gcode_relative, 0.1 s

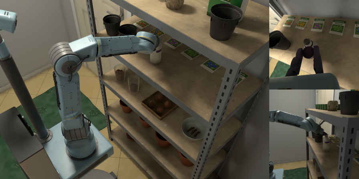R 559 -22 167, 78 36 -50, 42 -91 0, 28. Base. Camera -172 -716 901, 44 52 -73, 76 -65 -2

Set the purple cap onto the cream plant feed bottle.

G91 G1 X0.2 Y1.5 Z0.2 A0.0 B0.0 C0.0 S0.0
